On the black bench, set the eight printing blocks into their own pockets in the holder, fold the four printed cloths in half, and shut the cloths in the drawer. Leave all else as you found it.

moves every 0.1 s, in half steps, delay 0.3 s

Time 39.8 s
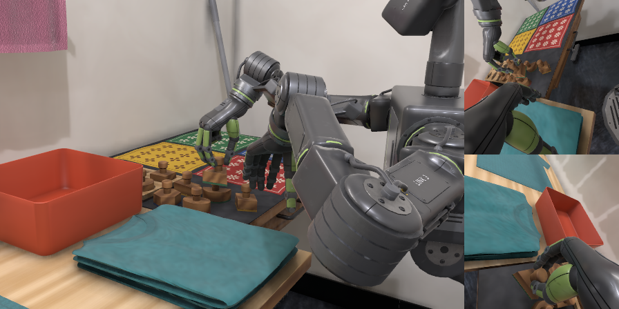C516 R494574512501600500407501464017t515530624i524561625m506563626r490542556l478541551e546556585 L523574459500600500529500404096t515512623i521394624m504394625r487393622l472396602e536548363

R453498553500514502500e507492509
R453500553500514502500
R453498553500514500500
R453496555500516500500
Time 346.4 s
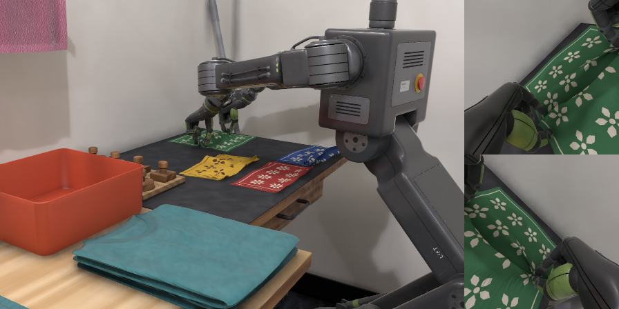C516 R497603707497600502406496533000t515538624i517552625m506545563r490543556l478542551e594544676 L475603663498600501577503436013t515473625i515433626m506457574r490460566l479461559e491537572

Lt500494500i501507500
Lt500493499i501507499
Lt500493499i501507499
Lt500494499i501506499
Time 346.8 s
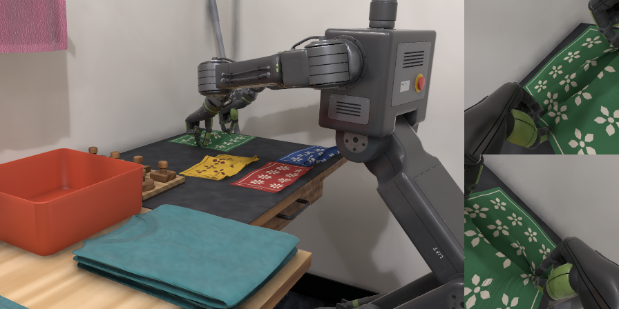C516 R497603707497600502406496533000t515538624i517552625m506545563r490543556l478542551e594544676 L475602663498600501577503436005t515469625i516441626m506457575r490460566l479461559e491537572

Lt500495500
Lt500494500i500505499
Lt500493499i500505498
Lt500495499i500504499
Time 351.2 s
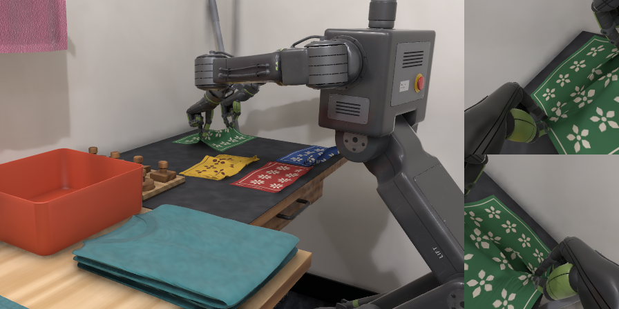C516 R499596706497600502406496533000t515538624i517552625m506545563r490543556l478542551e598541678 L476595663498600501577503436000t513462625i516447626m507455563r490457556l478458551e489533570

R518466486 L518466486
R520464484 L520466486
R522466483 L520468484
R522466483 L520466484
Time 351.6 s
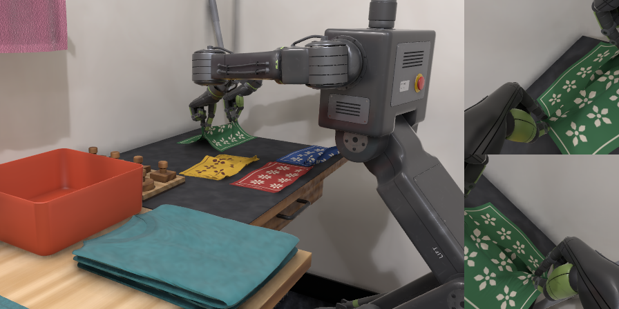C516 R502589704497600502406496533000t515538624i517552625m506545563r490543556l478542551e602538680 L479589661498600501577503436000t513462625i516447626m507455563r490457556l478458551e488530569

R524464483e523480509 L522466485
R524464481500502500500 L522466483
R526466481 L522466481
R526466481 L524468481
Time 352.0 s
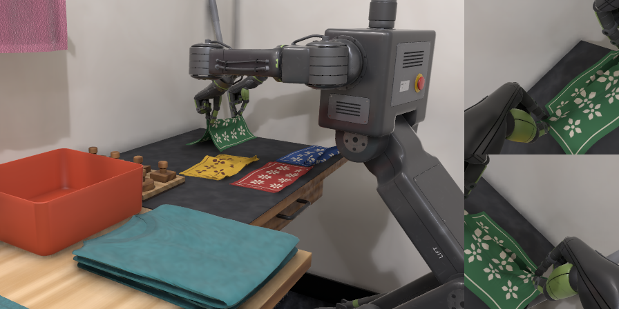C516 R507582700496600502406496533000t515538624i517552625m506545563r490543556l478542551e608536682 L483582658498600501577503436000t513462625i516447626m507455563r490457556l478458551e486526567

R526466481 L524468483
R524468481 L522470485
R520472484 L520472484
R516478486 L516478486
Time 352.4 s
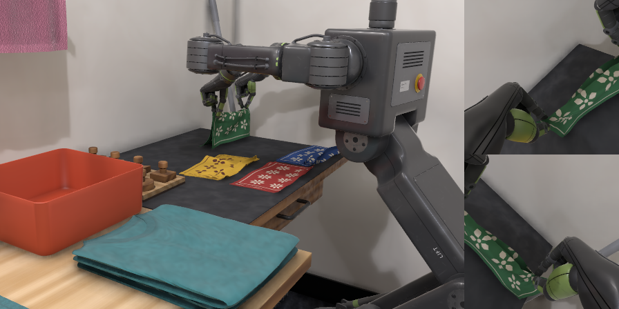C516 R513575697496600502406496535000t515538624i517552625m506545563r490543556l478542551e614532684 L488575655498600502577503436000t513462625i516447626m507455563r490457556l478458551e485522565

R513484490 L511486489
R507492493 L507492495
R502496496
hold
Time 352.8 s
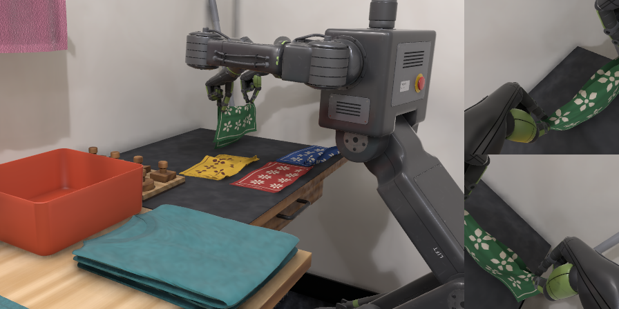C516 R517570694496600502406496534000t515538624i517552625m506545563r490543556l478542551e618530685 L492570652498600502577503436000t513462625i516447626m507455563r490457556l478458551e484519563

hold
L500498496500498500500
hold
hold
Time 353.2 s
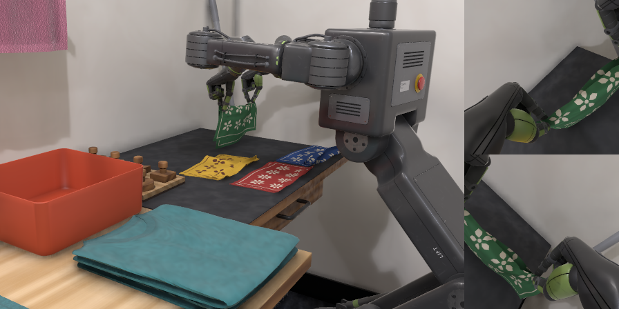C516 R518570694497600502406496534000t515538624i517552625m506545563r490543556l478542551e619529685 L493569652498600501577503437000t513462625i516447626m507455563r490457556l478458551e484518564

hold
hold
hold
hold
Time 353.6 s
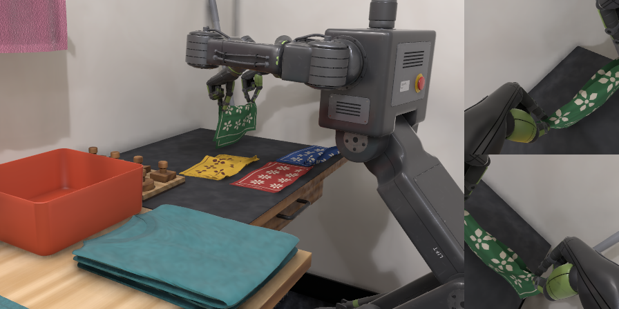C516 R518570694497600502406496534000t515538624i517552625m506545563r490543556l478542551e619529685 L493569652498600501578502437000t513462625i516447626m507455563r490457556l478458551e484518564

hold
R505498493 L505498493
R510500487 L509500489
R516504484 L514504484
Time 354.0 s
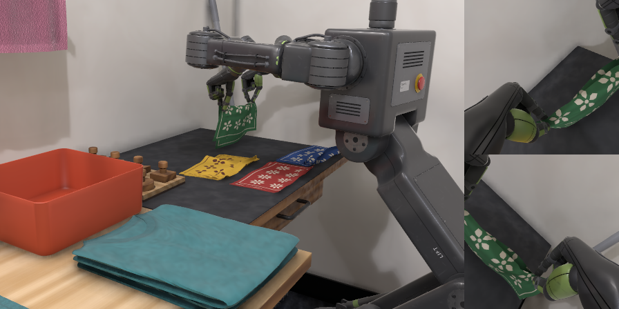C516 R518570694497600502406496534000t515538624i517552625m506545563r490543556l478542551e619529685 L493569652498600501578502437000t513462625i516447626m507455563r490457556l478458551e484518564

R520508480 L519508480
R523514479 L521514476
R523520479502500502500 L523522477502500502500
R523524479 L525526479
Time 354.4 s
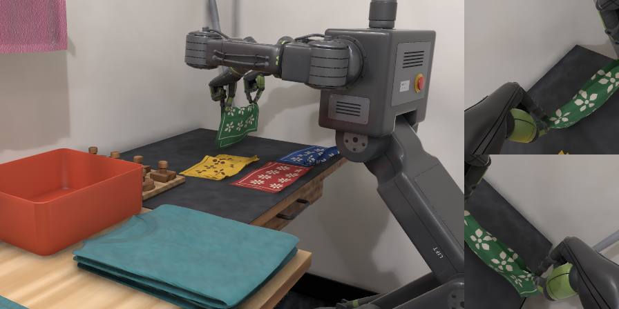C516 R521571691497600502406496534000t515538624i517552625m506545563r490543556l478542551e621530685 L495570650498600501578503437000t513462625i516447626m507455563r490457556l478458551e484518563

R525526479502500502500 L525526479502500502500
R524526481 L524526481
R526526483500500502500e527504497 L526526481502500502500e500524504
R526524483502500502500 L526526483
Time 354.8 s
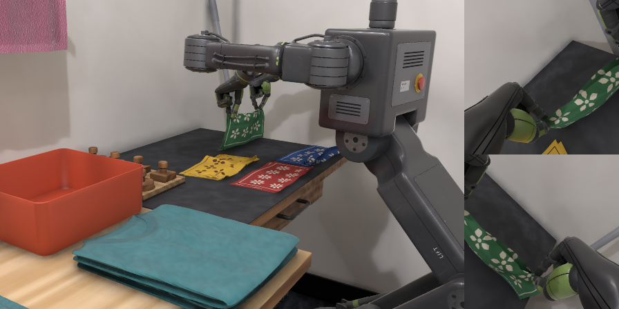C516 R526576687495600503406494534000t515538624i517552625m506545563r490543556l478542551e627532685 L500576645496600502578504437000t513462625i516447626m507455563r490457556l478458551e483520562

R526524481502500502500 L526526483502500502500
R526524481 L526526483502500502500
R526524483502500502500 L526526481502500502500
R524526483 L526524481502500502500
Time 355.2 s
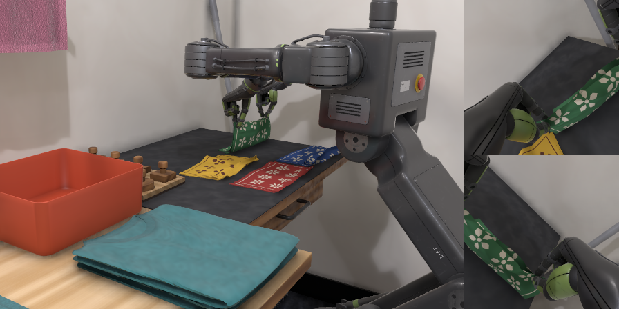C516 R531582684493600504406492534000t515538624i517552625m506545563r490543556l478542551e633533684 L506582642495600503578506437000t513462625i516447626m507455563r490457556l478458551e483525562

R524526481 L526526483500500502500
R526524483502500502500 L526526483500500502500
R526524483 L524526483502500502500
R526526483502500502500 L526526481502500502500
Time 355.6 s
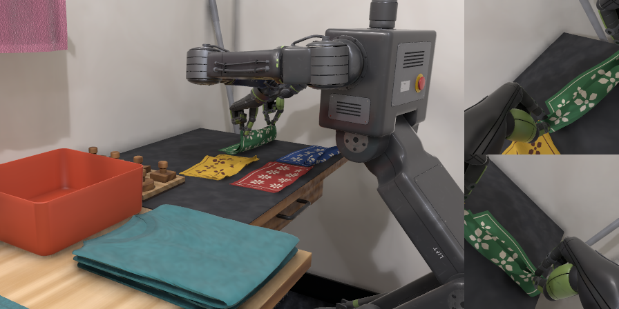C516 R537588681492600505407491534000t515538624i517552625m506545563r490543556l478542551e639536683 L512588639493600505577508437000t513462625i516447626m507455563r490457556l478458551e484528563

R524526481 L526524483502500504500
R526526483502500502500 L526526483
R526526483 L526526483502500502500
R524522483 L522522485502500502500
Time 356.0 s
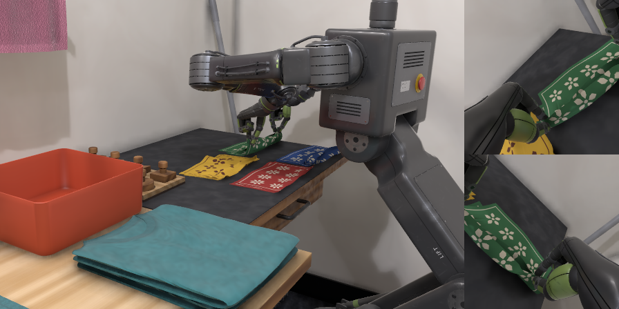C516 R542594677490599506407489534000t515538624i517552625m506545563r490543556l478542551e644537682 L517594635491599505577510437000t513462625i516447626m507455563r490457556l478458551e486532565

R520518486502500502500 L520518486502500502500
R515514490 L516514488
R511510491 L511510489
L505506493
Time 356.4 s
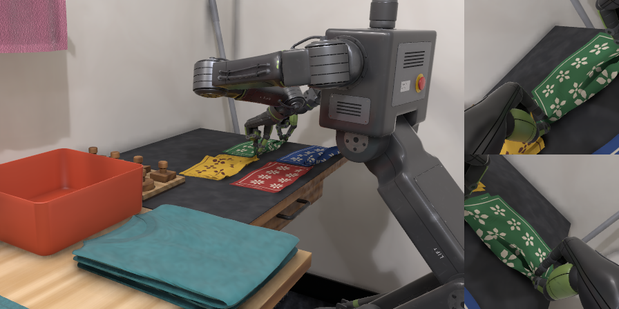C516 R548600674489599506407487534000t515538624i517552625m506545563r490543556l478542551e649539680 L523600632489599506577513438000t513462625i516447626m507455563r490457556l478458551e488537568

R502500496
L500498498
hold
hold
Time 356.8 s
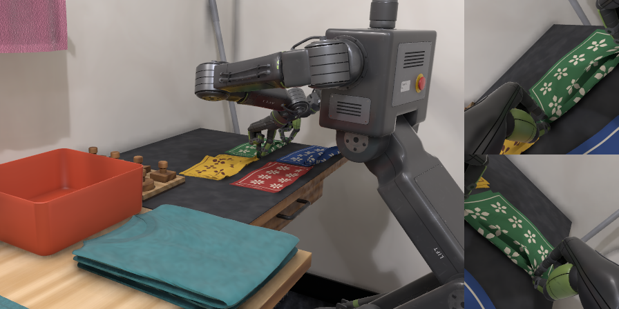C516 R550602673488599507407486534000t515538624i517552625m506545563r490543556l478542551e651540679 L525602631489599507577513438000t513462625i516447626m507455563r490457556l478458551e489539568

Rt501511496i502489495m500499501 Lt504483494i503515494m500500501r500500501l500500501
Rt501498499i500504499m500500502r500498503l500500501 Lt503499498i501499499m500501505r500502504l500500503
Rt500485501i498518501m500497507r500498507l500499505 Lt502515500i498480501m500500506r500502507l501502506
Rt500480501i498522501m500499506r500499506l501498507 Lt501520500i497478500m500502508r500502508l501502506
Ri498519501r500500503 Lt500519500i498481499
Ri500508500m500500502r500500502l501499503 Lt500509500i499492499m500500505r500501503l500501503
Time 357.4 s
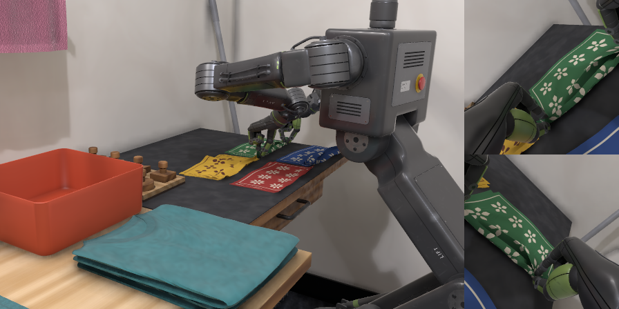C516 R550602673488599507407487534000t515538623i517553624m506545564r490542557l478542551e651540679 L525602631489599507577513438000t514462625i518447626m507456564r490458557l478458552e489539569

Ri500502500m500500505r500500502 Li500498500m500500502
Rr500500502l500500501 Lm500499502r500500501
Rr500500502l500500501 Lt500499500i500501500
hold
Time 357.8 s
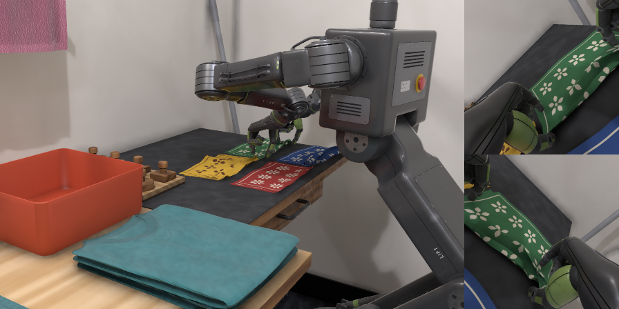C516 R550602673488599507407487534025t515519624i515575625m506543570r490541563l479539558e651540679 L525602631489599507577513438025t515482625i515425625m507457573r490460565l479461559e489539569

R502496496 L502498496
R503496494 L505498495
R505496495 L505496495
R507496495 L505496495
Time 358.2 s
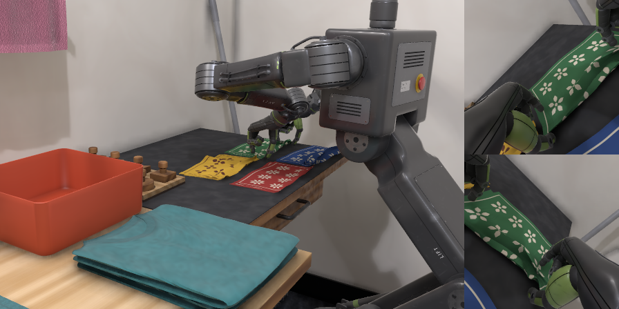C516 R550602673488599507407487534026t515518624i515575626m506543574r490541566l478539560e651540679 L525602631489599507577513438026t515482625i515425626m507456575r490460566l479461560e489539569

R507492495 L507492495
R504488497 L507488495
R502484496 L502484496
R501478494 L500480496
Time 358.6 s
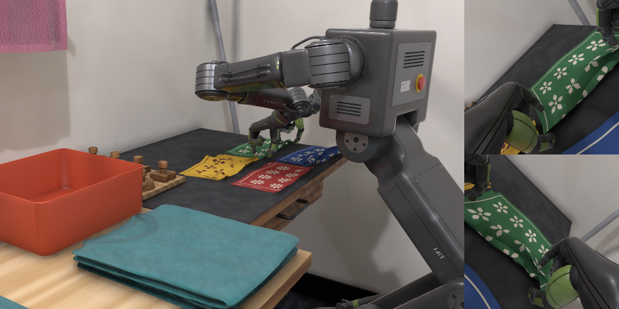C516 R551602672488599507407487534026t515518624i515575626m506543574r490541566l478539560e652539679 L526602630488599506577513438026t515481625i515425626m507456575r490460566l479461560e489539569

R499472494 L498472496
R495466493 L495466493
R493466495 L493466495
R491468495 L492468497
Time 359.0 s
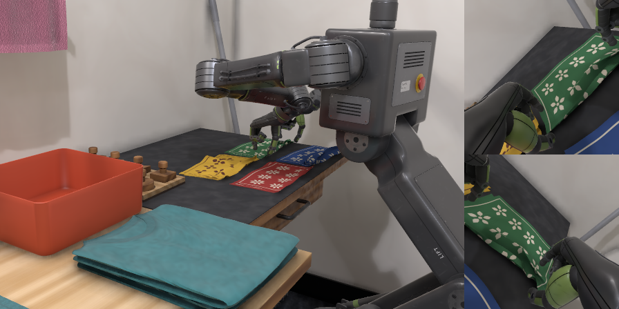C516 R551598672488599507407486534026t515518624i515575626m506543574r490541566l478539560e653538679 L526598630489599507577513438026t515481625i515425626m507456575r490460566l479461560e489537569

R494476497 L494478497
L496490498
L500496498
hold
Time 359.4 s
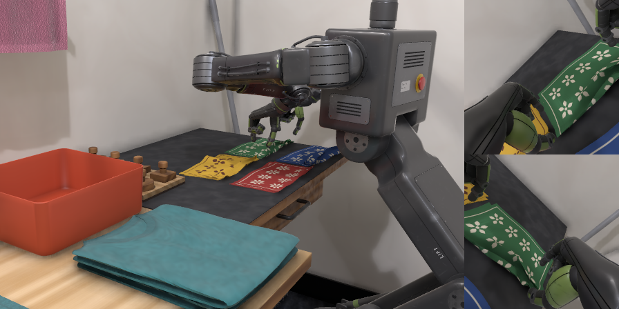C516 R550591671488599507407486534026t515518624i515575626m506543574r490541566l478539560e652536679 L525591629489599507577513438026t515481625i515425626m507456575r490460566l479461560e488533568

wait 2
B499500500
B493499502
L500498496 B482498505
B470496508
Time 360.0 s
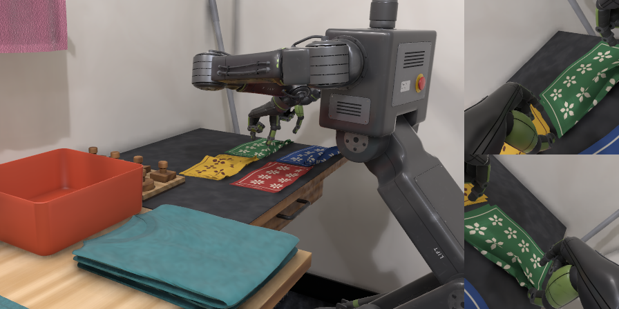C516 R550591671488599507407487534026t515518624i515575626m506543574r490541566l478539560e652536679 L525591629489599507577513438026t515481625i515425626m507456575r490460566l479461560e487532568

B460495511
B451493513
B444492515
B439492516
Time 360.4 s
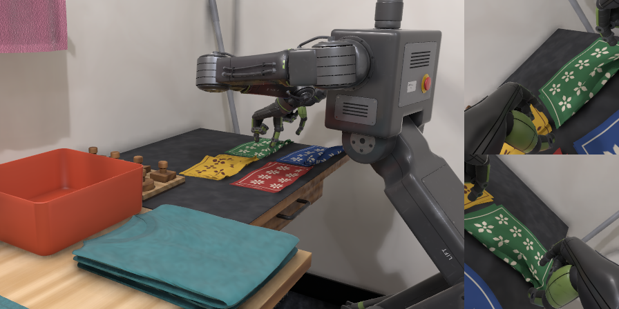C516 R554591667488599506407487533026t515518624i515575626m506543574r490541566l478539560e657536676 L529591625489599506578513439026t515481625i515425626m507456575r490460566l479461560e493532562

B437492517
B437491517
B440492516
B445493515
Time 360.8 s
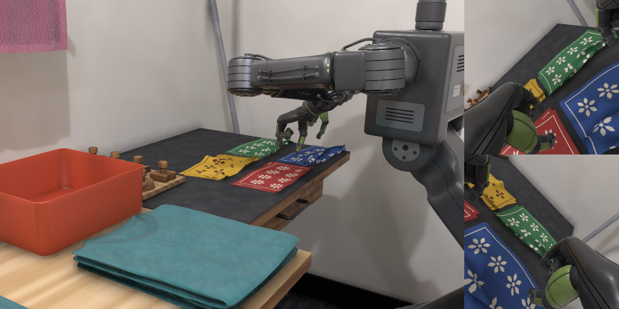C516 R570591651488599506405487529026t515518624i515575626m506543574r490541566l478539560e672536665 L547591608488599506581513442026t515481625i515425626m507456575r490460566l479461560e513532545

B451493514
B460494511
B470496508
L496500502500500500500 B481498505
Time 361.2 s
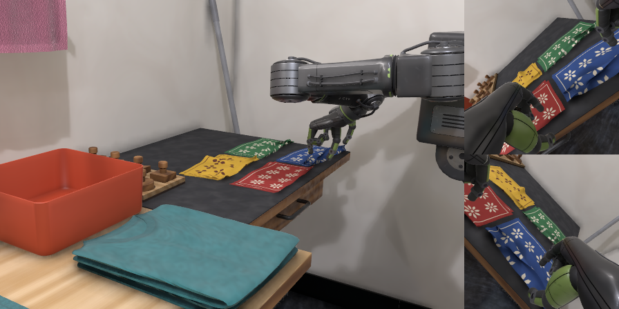C516 R588591635487599506404486524026t515518624i515575626m506543574r490541566l478539560e689536654 L568591590488599505583513446026t515481625i515425626m507456575r490460566l479461560e537532525

hold
hold
hold
hold
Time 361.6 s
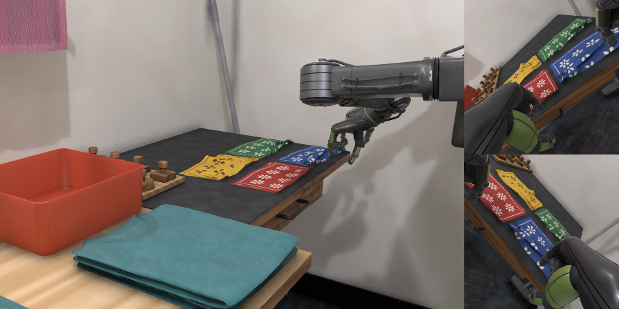C516 R598590627487599505403486521026t515518624i515575626m506543574r490541566l478539560e698536649 L579590582487599505585514449026t515481625i515425626m507456575r490460566l479461560e549532516

hold
hold
L502498496
hold
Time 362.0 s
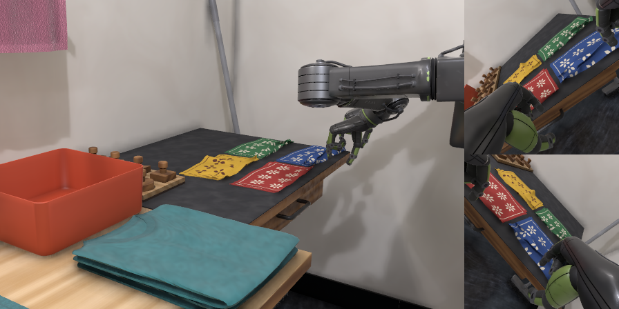C516 R597591627488599505403487521026t515518624i515575626m506543574r490541566l478539560e698536649 L577591582488599505585513449026t515481625i515425626m507456575r490460566l479461560e549532516

hold
Ri500501500 L500498498
Rt500493501i501509501m499501511r500500503l501499501
Rt500482501i503519501m498514534r499501525l502497513
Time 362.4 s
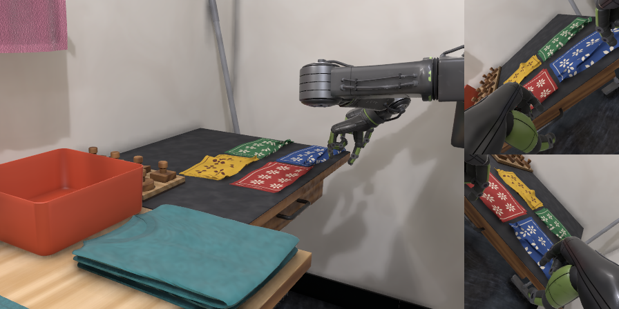C516 R598591627487599505403487521026t515518624i515575626m506543574r490541566l478539560e698536649 L578591582487599505585513449026t515481625i515425626m507456575r490460566l479461560e550532516

Rt500475499i505526499m498537546r496526551l499509538
Rt500477498i503517498m498557536r496552550l493540546
Ri503511498m500542516r498562527l492567525
Rm500524502r501535507l494550506
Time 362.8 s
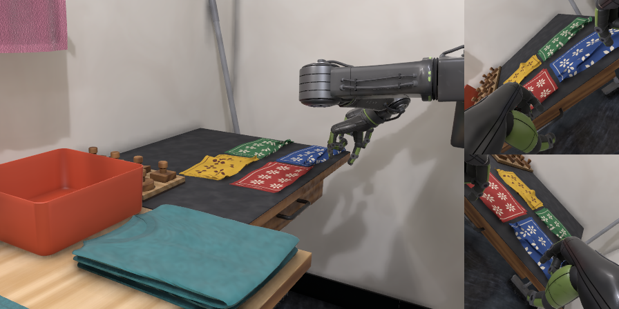C516 R597591627487599505403487521040t515511625i516585627m505545590r490539574l480537564e698536649 L578591582488599505585513449026t515481625i515425626m507456575r490460566l479461560e550532516

Rm500511499r501517498l499524495
Rr501508498l501506497
R501498494t500510502i500492502m500493500r500499498l501499501 L498498496
R502506480503504506500t500516501i500484501m500488500r500490499l500490504 L489496489
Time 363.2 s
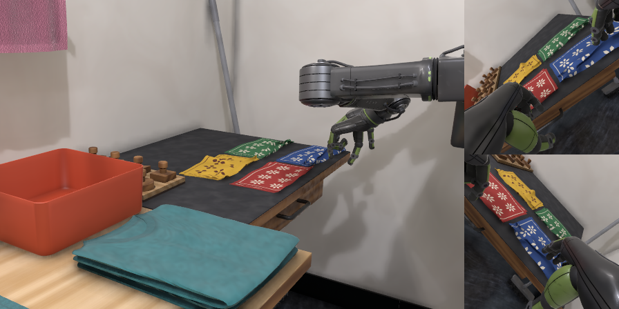C516 R597591627487599505403487521096t515488623i521605624m504599626r487599623l472596606e698536649 L578591582488599505585513449026t515481625i515425626m507456575r490460566l479461560e550532516

R505516460504506515500t500515501m500488500r500488500l500490504 L476494481500502498500
R507526440506510521500t500510500i500490500m500488500r500488500 L465492472498504498500
R507532426507512525500t500512500i500489500m500488500r500488500l500486501 L456490466498504496500
R506536416509514529500t500512500i500488500m500488500r500488500 L450490462498504496500
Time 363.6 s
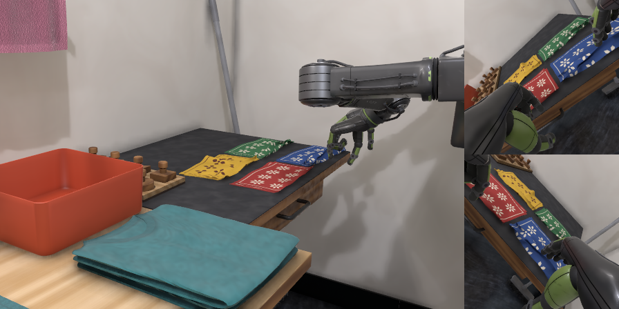C516 R598591626486599506404485523085t515497625i521597626m504597625r488599621l472596606e698537649 L577591581488599505585513449026t515481625i515425626m507456575r490460566l479461560e549532515

R502538416508514531500t500510500i500489500m500489500r500488500l500496500 L448490462498506496500
R490540418510512531500t500503500i500499500m500498500r500493500l500499500 L448490460498506496500
R479540423512510532500t501517497i500492499m500495499r500496500l500498500e458602445 L448492460498504496500
R466542427513508530500t500502499i500496499m500498499e453594440 L448492460498504496500
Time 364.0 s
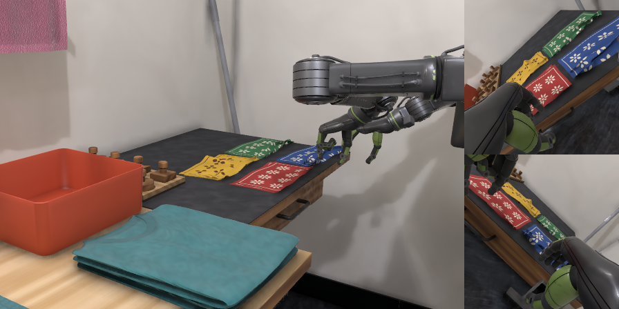C516 R598599611469594513411466530054t515512625i521581626m504582625r488583621l472580609e696550645 L568589575490599504584510446026t515481625i515425626m507456575r490460566l479461560e544528502

R456544432515506530500t501516497i500489498m500493499l500499500e450586434 L448490462498506496500
R452546434515504528500t499494501i500503500m500500501 L448490462497506496500
R450544434515504528500m500501501 L448490462497504496500
R449546436513504528500i500506501 L448490462498504498500
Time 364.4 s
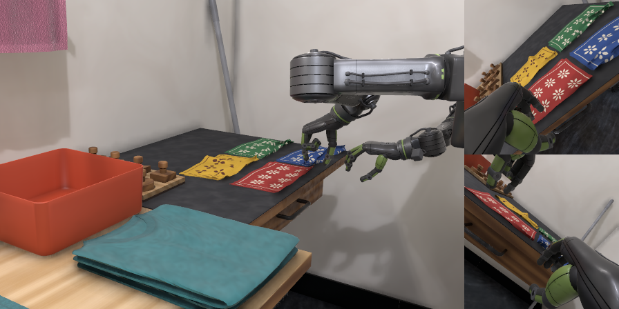C516 R593608594449583522424444533034t516525623i521572625m504575625r488576622l472578609e687572634 L557587566494600503582507443026t515481625i515425626m507456575r490460566l479461560e541525486

R451546436513504528500e445548421 L450490462498504498500
R457542442513504524500e445536425 L454490464498504496500
R462534451510504521500e452528430 L459490471498504496500
R472528462508502517500 L470492478
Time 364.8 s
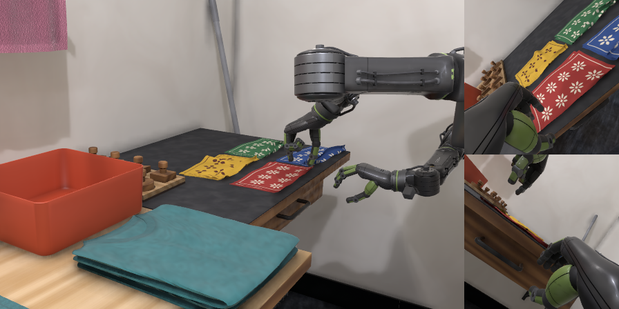C516 R581617580433567532439426529040t515520624i521575625m504575625r488576622l472578609e677588616 L545586557497600501579503439026t515481625i515425626m507456575r490460566l479461560e541522471

R481520474507502511500 L480494485500502500500
R491510487 L491496493
R498502496500500502500
hold
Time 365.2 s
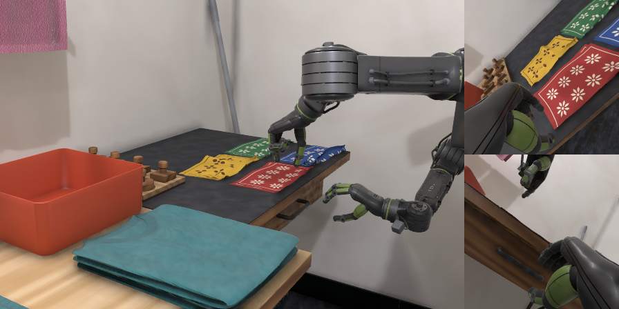C516 R572625569424552539454415524041t514519624i521575625m504575625r488576622l472578609e666595601 L536584551500600500578500437026t515481625i515425626m507456575r490460566l479461560e544520461

hold
R502498502
hold
R503498504
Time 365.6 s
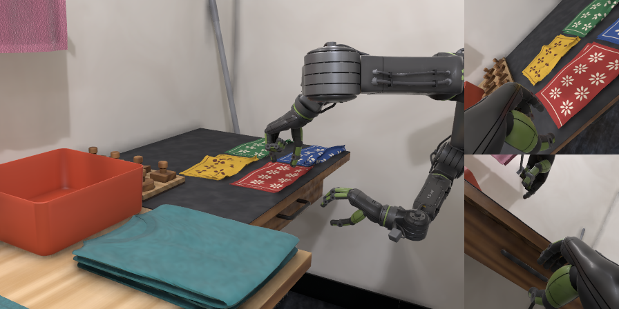C516 R571626567423550540456413523041t514519624i521575625m504575625r488576622l472578609e664596598 L535584550500600500577500437026t515481625i515425626m507456575r490460566l479461560e544520459

R503500506 L504498502
hold
R502498502 L504498502
hold
hold
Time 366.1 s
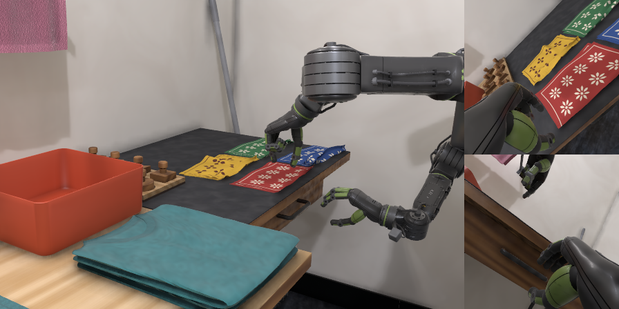C516 R571626567423550540456413523041t514519624i521575625m504575625r488576622l472578609e665595598 L535584550500600500577500437026t515481625i515425626m507456575r490460566l479461560e544520459

R498498500502500502500t501505500i500496500m500495500r500495500l500496500
R492498499503502506500
R486500498507502511500t500505500i500496500m500495500r500495500l500496500
R484500500508502515500t500504500i500496500m500496500r500495500l500495500
R482500498508502515500i500496500m500497500
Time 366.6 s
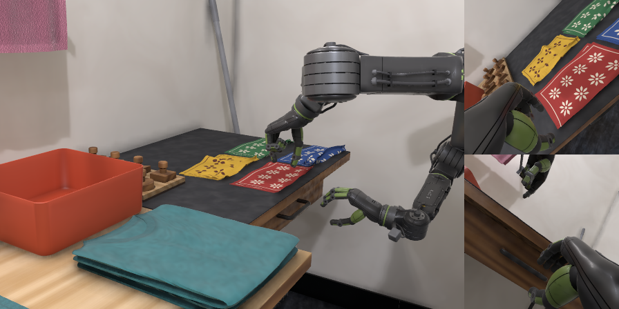C516 R571626568423549540456413523039t515520624i521575625m504574625r488575622l472577609e664595598 L535584550500600500577500437026t515481625i515425626m507456575r490460566l479461560e544520459

R482500498508504515500t500503500i500498500
R482500500508504517500t501514496i500493498m500496498
R482500500508504517500t500505499i500497500m500498500
R482500500510504515500t500497501i500500501m500501501
